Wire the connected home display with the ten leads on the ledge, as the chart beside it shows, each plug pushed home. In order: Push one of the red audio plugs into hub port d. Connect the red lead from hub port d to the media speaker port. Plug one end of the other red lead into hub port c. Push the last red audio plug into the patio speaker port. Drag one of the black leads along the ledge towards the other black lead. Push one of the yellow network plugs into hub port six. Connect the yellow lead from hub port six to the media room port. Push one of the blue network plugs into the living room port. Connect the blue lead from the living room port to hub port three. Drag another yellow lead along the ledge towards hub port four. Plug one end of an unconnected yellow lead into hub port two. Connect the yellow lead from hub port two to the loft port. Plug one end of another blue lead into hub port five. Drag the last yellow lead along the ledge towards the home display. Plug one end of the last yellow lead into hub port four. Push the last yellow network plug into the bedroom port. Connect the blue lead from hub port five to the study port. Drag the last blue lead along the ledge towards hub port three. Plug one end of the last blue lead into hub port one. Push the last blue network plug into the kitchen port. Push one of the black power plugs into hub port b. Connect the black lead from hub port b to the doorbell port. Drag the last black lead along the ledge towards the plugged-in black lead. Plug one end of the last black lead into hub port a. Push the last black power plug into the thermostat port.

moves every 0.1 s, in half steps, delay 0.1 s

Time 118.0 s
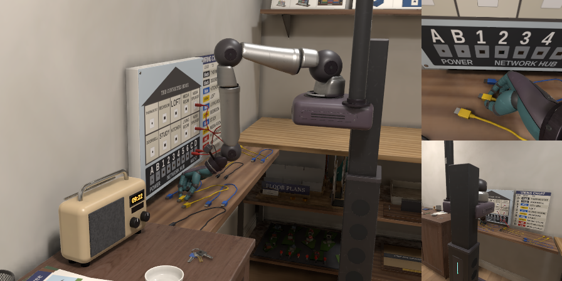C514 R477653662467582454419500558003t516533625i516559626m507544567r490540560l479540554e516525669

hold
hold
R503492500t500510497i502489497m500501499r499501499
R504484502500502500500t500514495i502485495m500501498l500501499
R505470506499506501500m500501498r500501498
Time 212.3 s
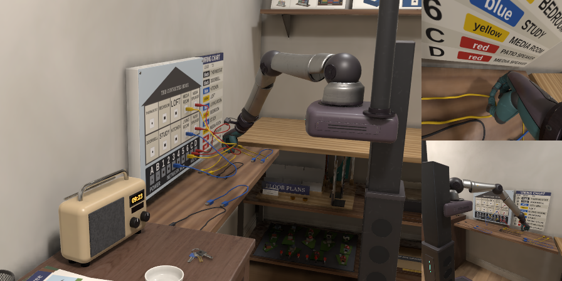C514 R523644792490599494446500584000t517539607i519552608m507544564r490541557l478541552e561532711

R537386481488500516500m500501499r499501499e542388508
R541376480486500518500r499501499
R542372478486500518500
R541372477486500518500
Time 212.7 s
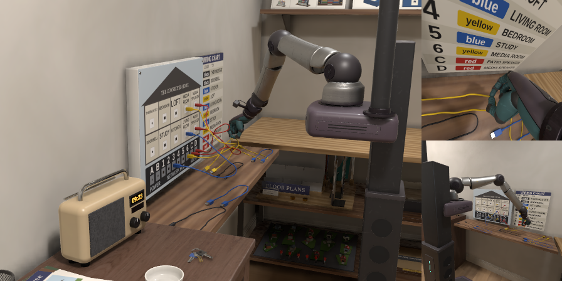C514 R529624789480597488446500584000t517539607i519552608m507545563r490542556l478542551e568513712

R540372478486500518500
R537372478488498516500r500501500e538410477
R535370479488498516500
R534368478489500515500
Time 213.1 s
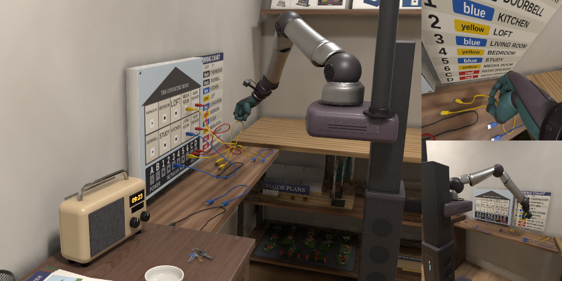C514 R535600785470593481446500584000t517539607i519552608m507545563r490543556l478542551e575497708

R530368479491500514500
R527368479492500512500
R522368480491500511500
R518374481492500509500e521438457
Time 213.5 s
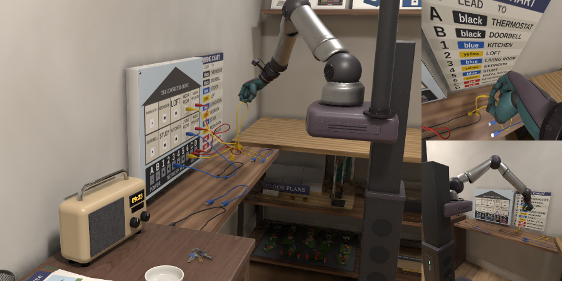C514 R539578782463590477446500584000t517539607i519552608m507545563r490543556l478542551e578484701

R512382484e519446459
R508398485496498504500
R505414488497498503500
R503430489
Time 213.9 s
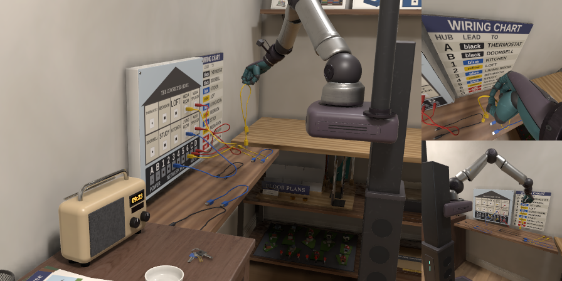C514 R540563780461589475446500584000t517539607i519552608m507545563r490543556l478542551e581476694

R503446492
R502462493
hold
hold
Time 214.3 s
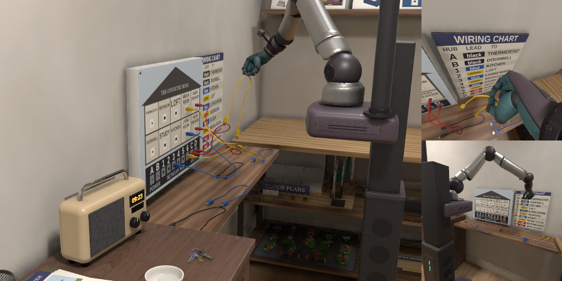C514 R540556779461588474446500584000t517539607i519552608m507545563r490543556l478542551e581473691

hold
hold
hold
hold
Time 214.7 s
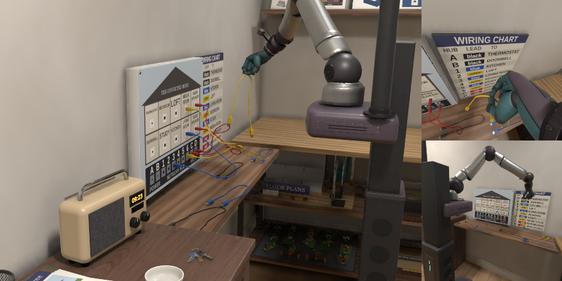C514 R540556779461588474445500584000t517539607i519552608m507545563r490543556l478542551e581473691

hold
hold
hold
hold
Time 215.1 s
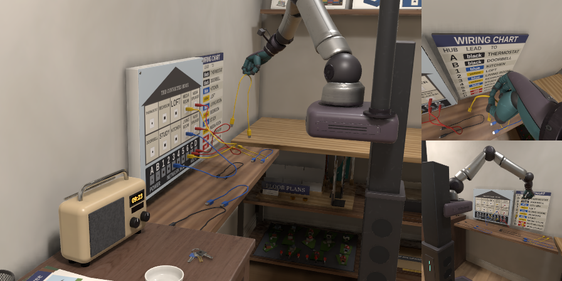C514 R540556779461588474445500584000t517539607i519552608m507545563r490543556l478542551e581473691

hold
hold
hold
hold
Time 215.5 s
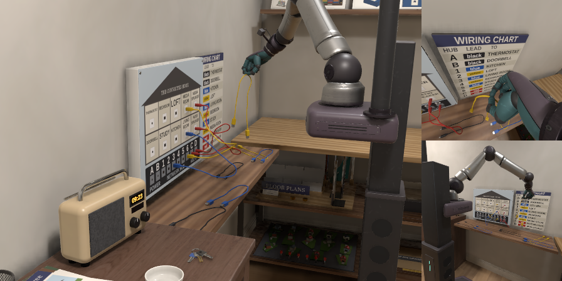C514 R540556779461588474445500584000t517539607i519552608m507545563r490543556l478542551e581473691

hold
hold
hold
hold
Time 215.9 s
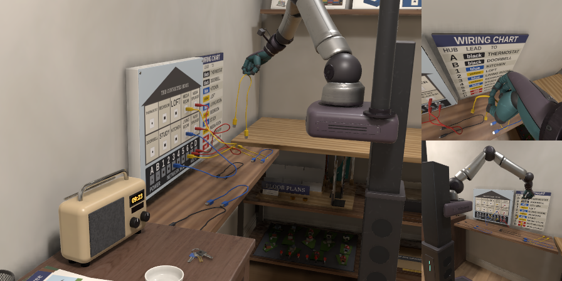C514 R540556779461588474445500584000t517539607i519552608m507545563r490543556l478542551e581473691

hold
hold
hold
hold
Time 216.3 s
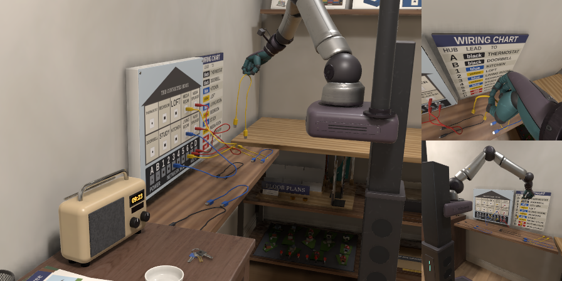C514 R540556779461588474445500584000t517539607i519552608m507545563r490543556l478542551e581473691

hold
hold
hold
hold
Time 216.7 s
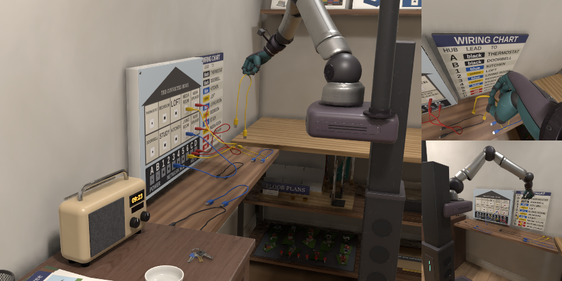C514 R540556779461588474445500584000t517539607i519552608m507545563r490543556l478542551e581473691

hold
hold
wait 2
R505498493501504501500
R508496491500508503500
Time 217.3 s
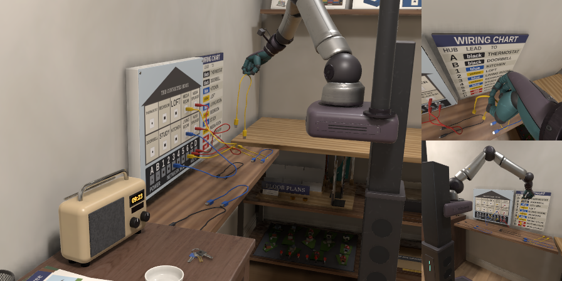C514 R540556779461588474445500584000t517539607i519552608m507545563r490543556l478542551e581473691

R511496485501512504500
R514494482501516507500
R518496476501520507500
R521494473502524509500
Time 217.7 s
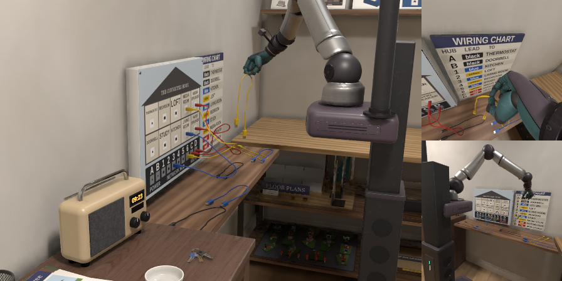C514 R541556777457587478452498588000t517539607i519552608m507545563r490543556l478542551e582470688

R525494465504530510500
R526494460505534512500
R530494452505540512500
R533494447506542513500
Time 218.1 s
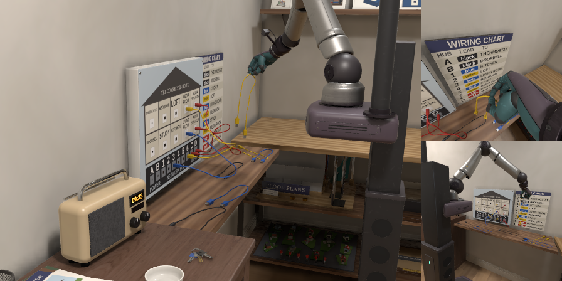C514 R544555772449585488468494595000t517539607i519552608m507545563r490543556l478542551e586463680

R535494443506546513500
R533494438508546512500
R531494435509546510500
R528496432509546510500
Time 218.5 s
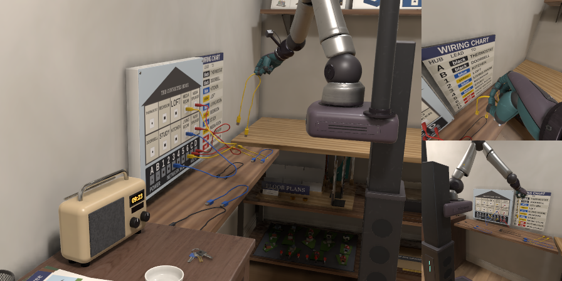C514 R550553762441580509498487599000t517539607i519552608m507545563r490543556l478542551e589456667

R527496431509546510500
R524496428511546509500
R521496425512546508500
R519496422512546508500
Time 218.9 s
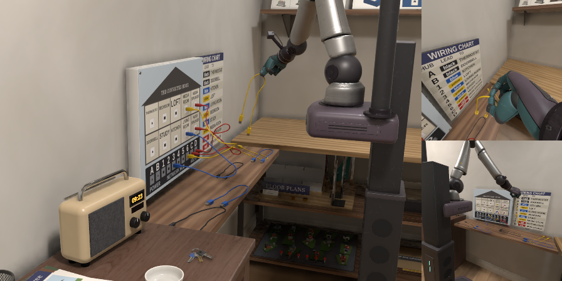C514 R553553753441576527521483596000t517539607i519552608m507545563r490543556l478542551e586453654

R515496420512544505500
R511494416512542505500
R507494408514540504500
R503496401514540501500
